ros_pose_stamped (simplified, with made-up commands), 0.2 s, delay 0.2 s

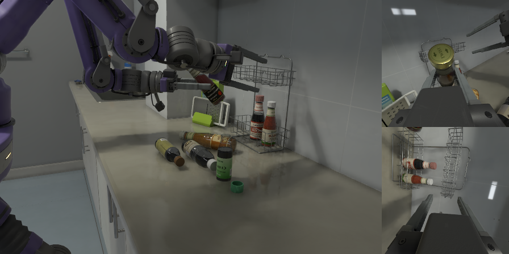R 646 54 225, 88 40 -27, 25 11 96, 63. L 550 212 180, 96 -28 -1, -28 -96 -9, 45. Camera 364 -688 303, 14 95 -27, 99 -15 1
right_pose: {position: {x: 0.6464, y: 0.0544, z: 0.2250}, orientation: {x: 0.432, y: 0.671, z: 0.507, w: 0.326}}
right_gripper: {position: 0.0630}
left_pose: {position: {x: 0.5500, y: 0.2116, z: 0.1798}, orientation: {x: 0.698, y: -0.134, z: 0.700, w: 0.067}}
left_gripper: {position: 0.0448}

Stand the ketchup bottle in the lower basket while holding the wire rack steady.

right_pose: {position: {x: 0.6459, y: 0.0544, z: 0.2253}, orientation: {x: 0.432, y: 0.670, z: 0.507, w: 0.327}}
left_pose: {position: {x: 0.5513, y: 0.2111, z: 0.1797}, orientation: {x: 0.693, y: -0.137, z: 0.704, w: 0.073}}
left_gripper: {position: 0.0347}
